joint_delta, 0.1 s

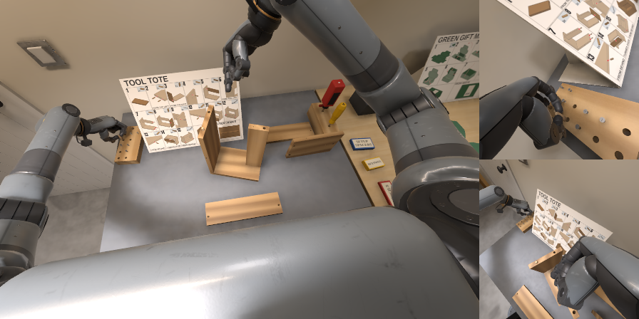R joints 50 47 -27 119 88 -99 64, 469 -47 393, -57 27 -77, 81 33 -48, 0, tips 23 43 81, 23 47 124, 6 44 75, -13 40 67. L joints 29 45 -19 57 81 -53 -51, 636 424 54, 4 -2 -100, -81 58 -4, 0, tips 17 -36 107, 25 -54 109, 6 -45 65, -13 -42 58. Torso joints 843. Base. Head -9 62. Camera 113 -10 698, 46 -7 -89, -16 -99 0

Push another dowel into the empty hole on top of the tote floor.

Rt501500499i500501500m500500500r500500500 L497507503515499494511501t501497499i500504498m500500500r500500501 B500500500
